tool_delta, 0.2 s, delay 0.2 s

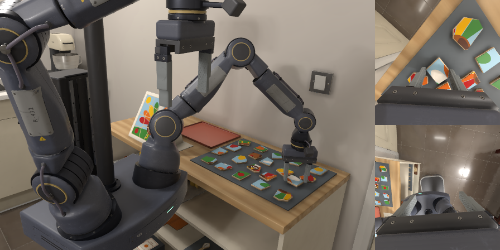R 0 134 528, 0 100 0, -55 0 -84, 110. L 401 557 967, 1 100 0, -99 1 15, 59. Base. Camera 587, 1 35 94, 100 -2 0

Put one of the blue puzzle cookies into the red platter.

R500500500500500500500 L472518479500500489496 B500500500
